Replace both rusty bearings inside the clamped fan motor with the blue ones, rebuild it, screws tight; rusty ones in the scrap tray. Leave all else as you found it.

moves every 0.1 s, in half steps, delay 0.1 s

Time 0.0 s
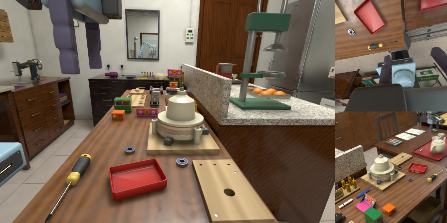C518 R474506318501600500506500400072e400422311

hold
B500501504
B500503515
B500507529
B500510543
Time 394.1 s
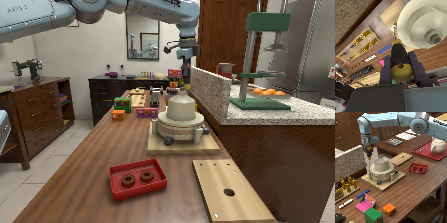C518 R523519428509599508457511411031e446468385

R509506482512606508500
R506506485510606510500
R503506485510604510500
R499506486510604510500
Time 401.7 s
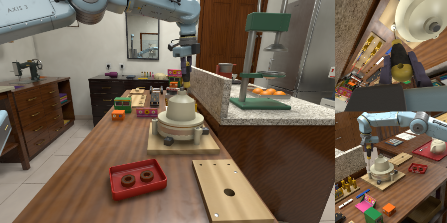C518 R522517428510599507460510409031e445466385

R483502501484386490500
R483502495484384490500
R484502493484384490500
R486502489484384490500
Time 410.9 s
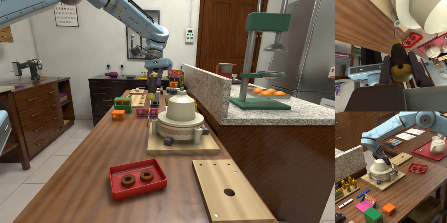C518 R486530419489588454588487455031e432457394

R522530534496500501500
R521530532496500501500
R521530529496500501500
R523532525
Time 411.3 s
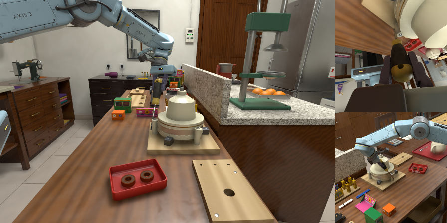C518 R490537426486586451588488454031e437473400

R523532522496498498500
R521532519494498499500
R518532516
R516534510499500498500
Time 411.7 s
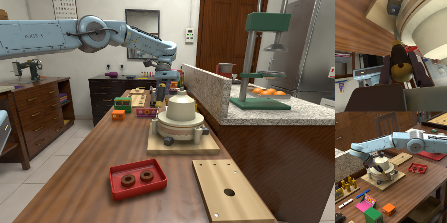C518 R493541431486584448588487455031e440492403

R513530503e515580496
Re511548494
R509524495
hold
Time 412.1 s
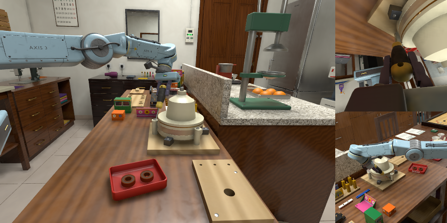C518 R493542432486584447588486455031e441501403

hold
R502500499500500500500
hold
hold
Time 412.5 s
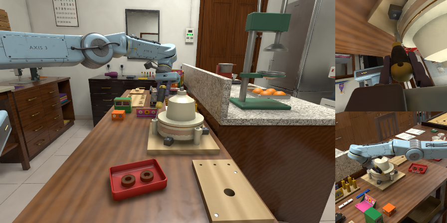C518 R493542432486584447588486454031e441500403

hold
hold
R500500500500500500500
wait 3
R500500500500500500513
hold
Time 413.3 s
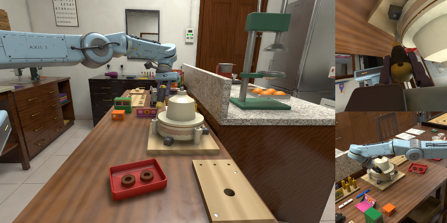C518 R493542432486584447588486454031e440500403

hold
hold
hold
hold
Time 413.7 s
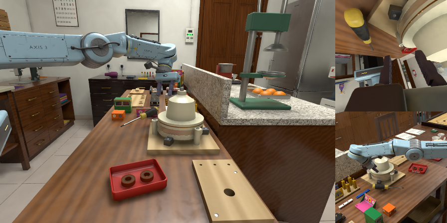C518 R493542432486584447588486454044e440500403

hold
hold
R502510499e497492500
R502516496e494476499
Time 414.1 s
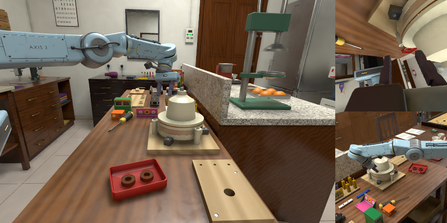C518 R493543432486584447588486454044e440499404

R495496491e489438499
R487470487e482412497
R480448482502500499513e479398494
R478434476
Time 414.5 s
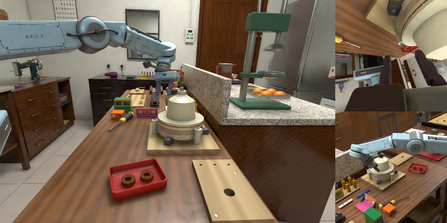C518 R491539429486584448588486454048e437483403

R474420472500500500523
R473412467
R473412467500500500508
R475420469
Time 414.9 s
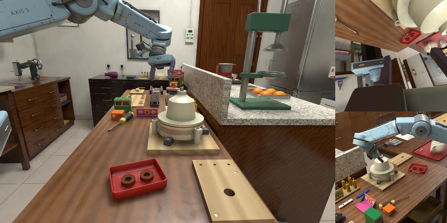C518 R486523423486584448588486454072e433466400

R479428474
R484444480
R489460486
R494482492
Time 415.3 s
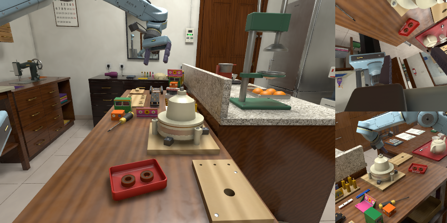C518 R482508418486584448588486454072e426450394

hold
hold
hold
R488518510503498500495
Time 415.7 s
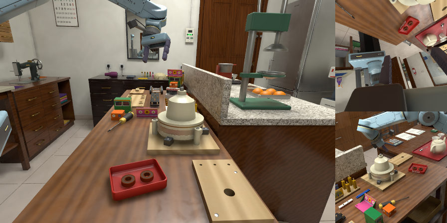C518 R482507417486584448588486454072e426449394

R475540520509496498486
R458564531516494497500
R449576539520492496489
R443584544525490495500
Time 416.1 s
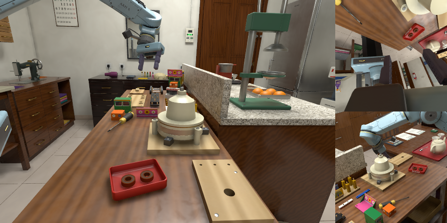C518 R474520423490589456590489457052e423446394

R444584545529488494488
R446584544531488493500
R446582544532488495496
R443584547530486496500
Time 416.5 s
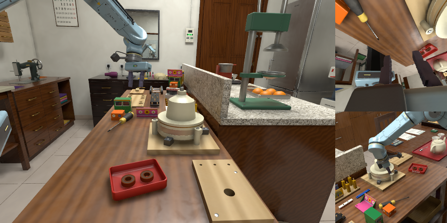C518 R461539433496597476593495464038e420443394

R447580543529488497500
R449582544527488499500
R453576538523490497500
R461566532516494497500
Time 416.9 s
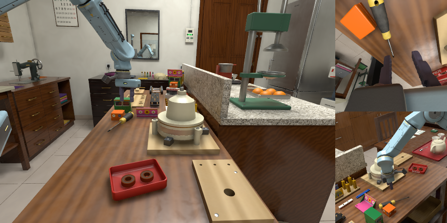C518 R450556442499600495596499471038e420447397

R472550523512496498500
R486540511
R497528503
R500516500
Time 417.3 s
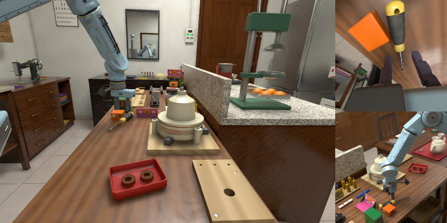C518 R446565446500600500596500473038e420451400

hold
hold
R502500499
hold
R502500499
R502500499
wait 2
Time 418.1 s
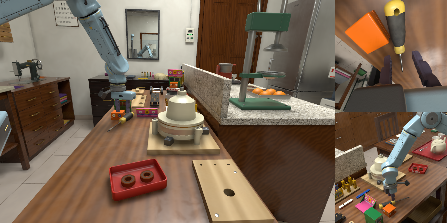C518 R447565445500600500596500473038e421452400

hold
R505522503500504500500
R508544506500506500500
R505548506
R503536503
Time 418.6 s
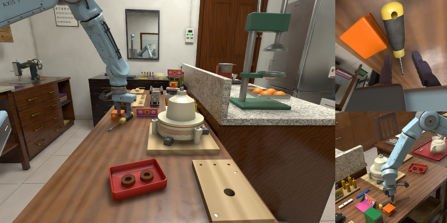C518 R448570446500600500596500471038e422455402

R502532499
R502530499500502500494
R503516500
R506506498
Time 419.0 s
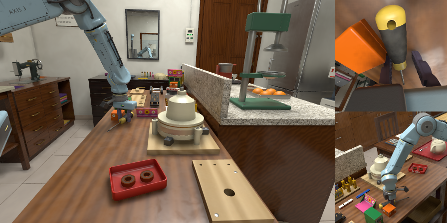C518 R448578446499600499595500470032e424461405

hold
R502500499
R500500500500500500468
hold
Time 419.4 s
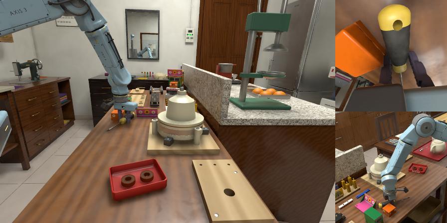C518 R449578446500600500595500470030e424461405

R500500500
hold
hold
hold
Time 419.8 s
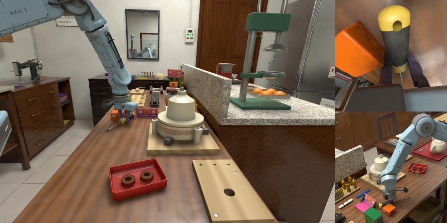C518 R449578446500600500595500470028e424461404

hold
hold
R498500501
hold
R498500501
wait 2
R500472500
R500444500
R500434500
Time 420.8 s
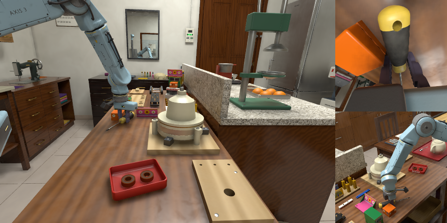C518 R448574446500600500595500470028e423457403

R500442497
R498460476500498500500
R496480451500496500500
R496492431500496500500
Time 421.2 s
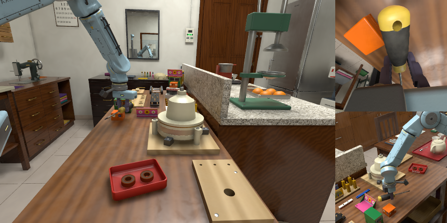C518 R448564444500600500595500470028e421451399

R495496421500494500500
R496498416500492500500
R495500414500492500500
R493500415500492500500
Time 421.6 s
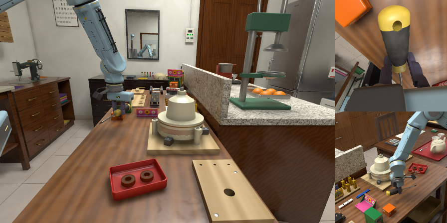C518 R447563428500600500597500475028e423444391

R493500415498490501500
R495500414498490501500
R496502416500490500500
R496502416500490500500
